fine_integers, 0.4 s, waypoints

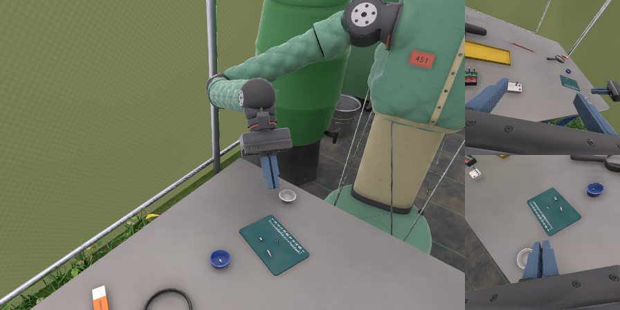R 754 -268 56, 55 48 -68, 66 -75 0, 4. L 745 181 184, 71 -62 -32, -58 -78 24, 110. Camera 1292 -78 563, -70 -38 -60, -48 88 0
75366,-26773,5579,-24812,-9314,-10794,367,74546,18107,18424,21301,-5036,13839,11000

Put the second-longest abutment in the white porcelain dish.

72943,-23986,3779,-24617,-9262,-11038,39,74523,18106,18443,21294,-5035,13851,11000
